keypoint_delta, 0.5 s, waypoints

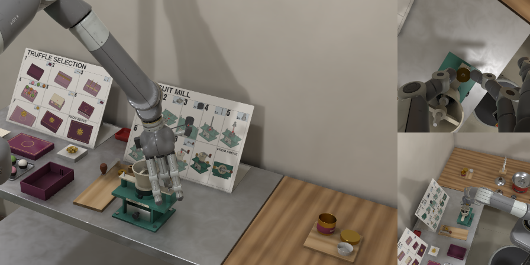R -39 927 1436, 26 97 2, 6 0 -100, 23, tips 0 -25 176, 30 100 174, 0 21 178, -30 106 171. Base. Camera 1084, 3 47 88, 100 -6 0

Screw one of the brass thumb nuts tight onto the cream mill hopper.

R502504498501500486499500516t500504499i500501499m500494498r500505496
